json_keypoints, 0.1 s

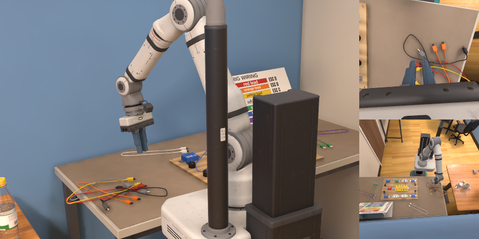R 432 141 988, -18 -7 -98, -30 95 -1, 13. Base. Camera -1044 737 1576, 85 -43 -29, -46 -89 -3
{"arm": {"points": [453.8, 149.6, 1106.0, 436.7, 125.4, 988.6, 426.9, 156.6, 988.1]}, "base": [0.0, 0.0, 0.000]}

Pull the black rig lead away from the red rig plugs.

{"arm": {"points": [441.1, 100.0, 1074.1, 439.4, 79.4, 954.8, 426.3, 109.4, 954.3]}}
